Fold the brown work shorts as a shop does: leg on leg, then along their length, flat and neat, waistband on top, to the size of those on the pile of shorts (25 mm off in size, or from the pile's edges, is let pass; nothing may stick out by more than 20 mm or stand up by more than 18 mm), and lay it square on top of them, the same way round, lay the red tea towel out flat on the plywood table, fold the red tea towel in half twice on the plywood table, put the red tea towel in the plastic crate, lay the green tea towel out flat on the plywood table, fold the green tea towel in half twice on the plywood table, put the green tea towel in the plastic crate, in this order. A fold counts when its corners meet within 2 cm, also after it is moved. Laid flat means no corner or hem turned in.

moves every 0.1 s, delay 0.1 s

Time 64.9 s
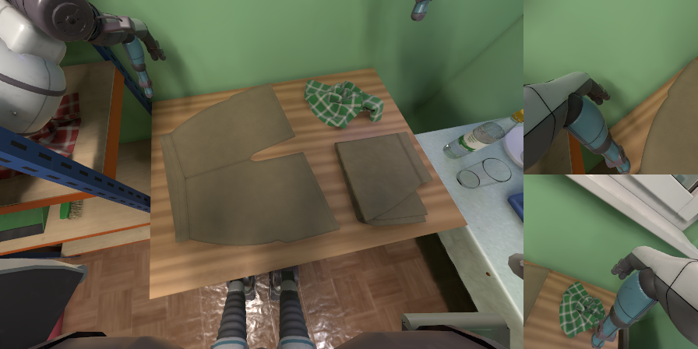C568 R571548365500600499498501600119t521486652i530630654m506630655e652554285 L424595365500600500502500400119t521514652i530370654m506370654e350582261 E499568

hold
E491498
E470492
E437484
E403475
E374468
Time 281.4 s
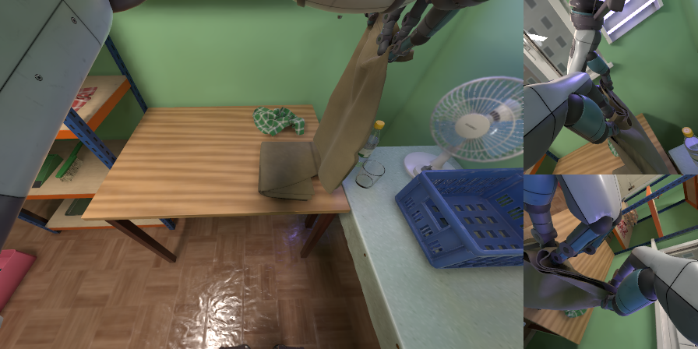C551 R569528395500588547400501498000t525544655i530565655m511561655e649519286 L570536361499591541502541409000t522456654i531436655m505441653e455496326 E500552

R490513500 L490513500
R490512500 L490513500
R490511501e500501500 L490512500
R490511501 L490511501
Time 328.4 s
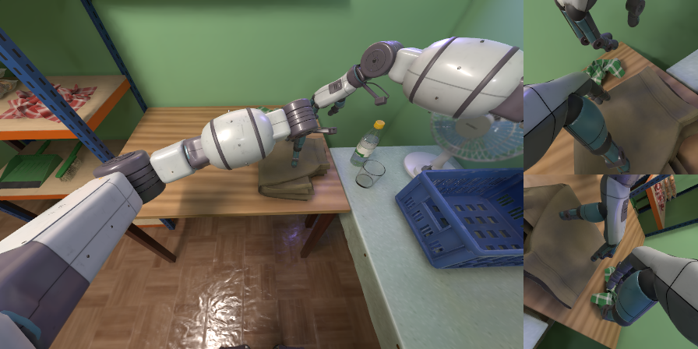C551 R560604407515587548401516502034t521530653i530585654m506586654e643543294 L532629381501600500499500400119t521514652i529372654m506369654e422590316 E500552

L502510501500499500500
L499511500
L499509500
L499506500
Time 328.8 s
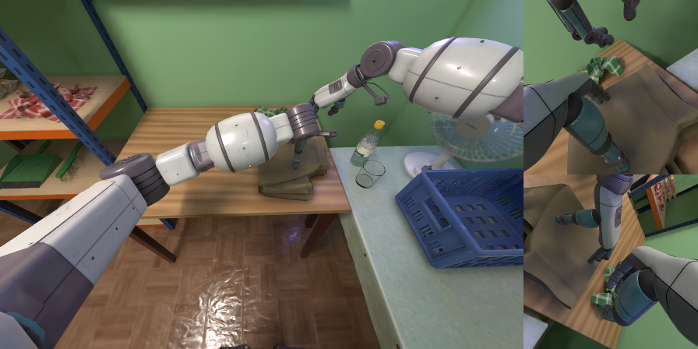C551 R560604407515587548401516502034t521530653i530585654m506586654e643543294 L533633382500600499501499400119t521514652i529372654m506369654e424592316 E500552

hold
hold
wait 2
L500501500
L500503500
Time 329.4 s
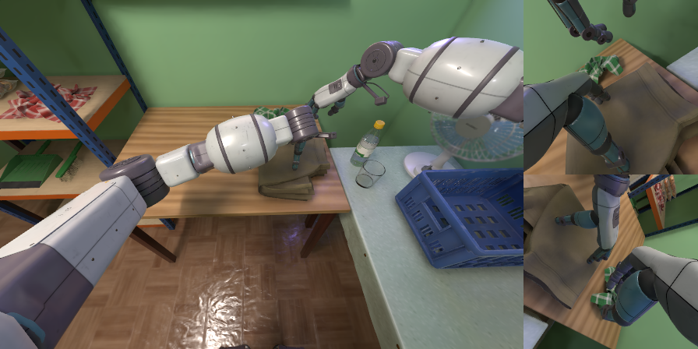C551 R560604407515587548401515502034t521530653i530585654m506586654e643543294 L533634382500600500501500400119t521514652i529372654m506369654e424593316 E500552

L500504500
L501504500
L501503500
L500504500
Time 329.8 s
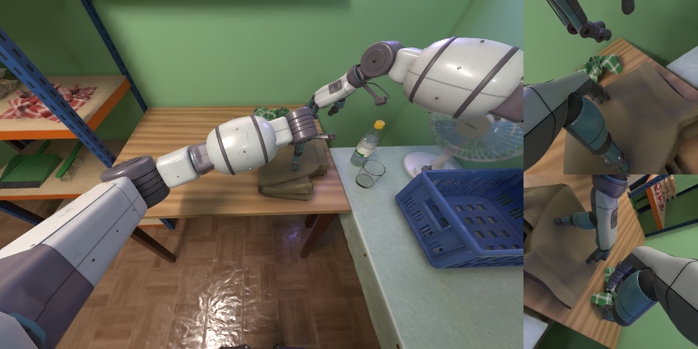C551 R560604407515587548401516502034t521530653i530585654m506586654e643543294 L533636382500600500501500400119t521514652i529372654m506369654e424593315 E500552

L500504500
L500504500
L500503500
L500504500
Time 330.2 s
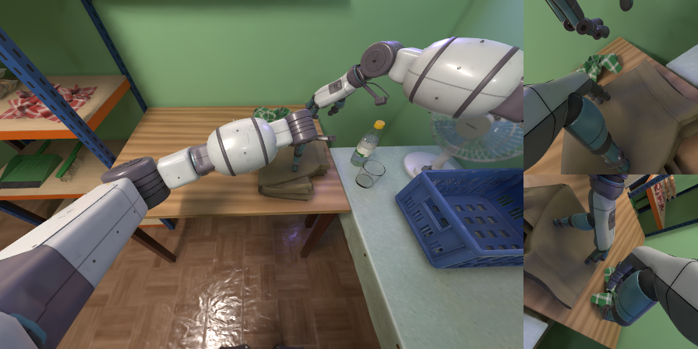C551 R560604407515587548401515502034t521530653i530585654m506586654e643543294 L533637382500600500501500400119t521514652i529372654m506369654e424594315 E500552

L500504500
L500504500
L499504500m499501501
L499505500i501497499
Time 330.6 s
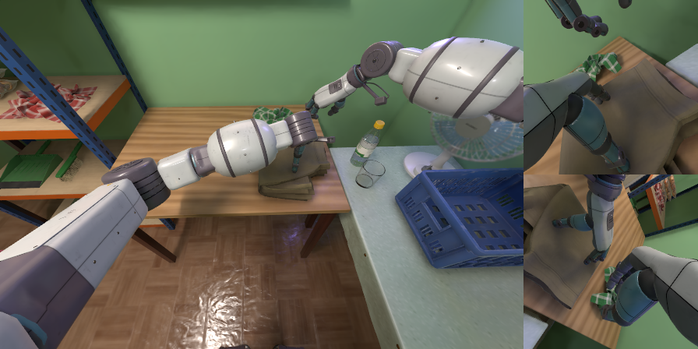C551 R560604407515587548401515502034t521530653i530585654m506586654e643543294 L533638382501600500501500400119t521514652i529372654m506369654e424595315 E500552

L500506500e499499500
L500507500
L500501501500500500500
L499500501499500500500
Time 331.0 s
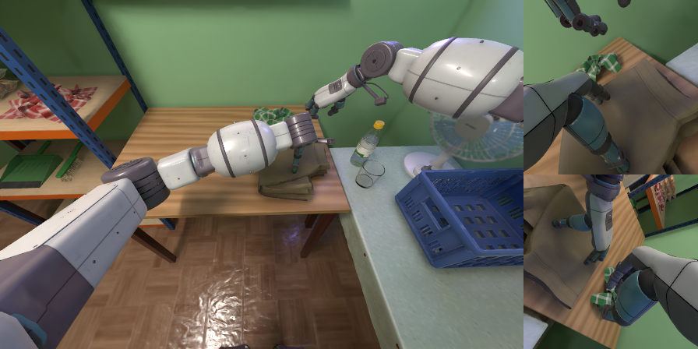C551 R560604407515587548401515502034t521530653i530585654m506586654e643543295 L533639382500600501501501400119t521514652i530371654m506369654e424594315 E500552

hold
L500502500t501501500i500498499m500501500
L500502500
Lt501500500
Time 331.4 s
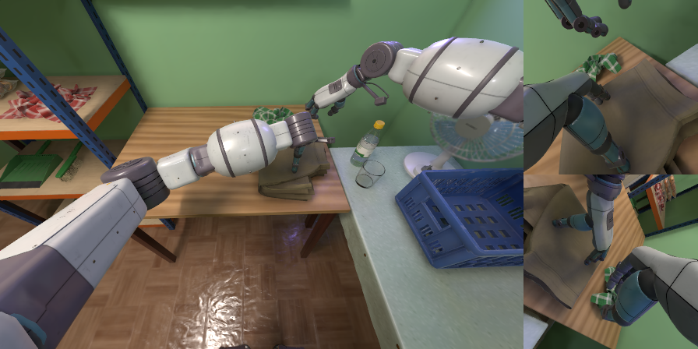C551 R560604407515587548401515502034t521530653i530585654m506586654e643543294 L533638382500600501500501400119t521514652i530371654m506370655e424594315 E500552

hold
L499503500
L499504500501500500500i500496498
Li500495498
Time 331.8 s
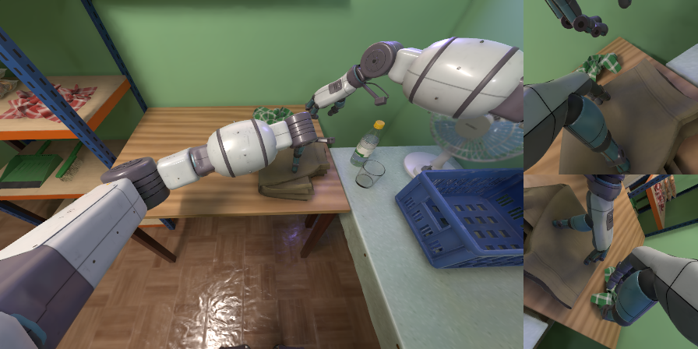C551 R560604407515587548401515502034t521530653i530585654m506586654e643543294 L533638382500600501500501400119t522514652i530372654m506370654e424594315 E500552

L500504499
L501504500
L502505500i500495498
L503505500
